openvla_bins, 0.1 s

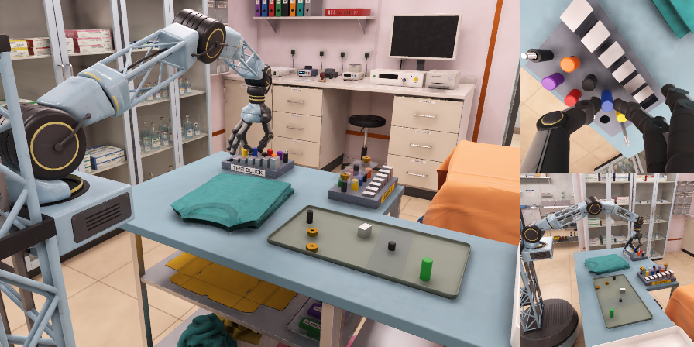R -21 -103 1627, -4 94 33, -96 5 -28, 16, tips 0 -21 175, 30 95 176, 0 19 177, -30 95 176. Base. Camera 537, 0 -94 -34

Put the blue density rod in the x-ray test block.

128 129 128 128 128 128 2 128 128 128 128 128 128 128 128 128 128 128 128 128 128 128
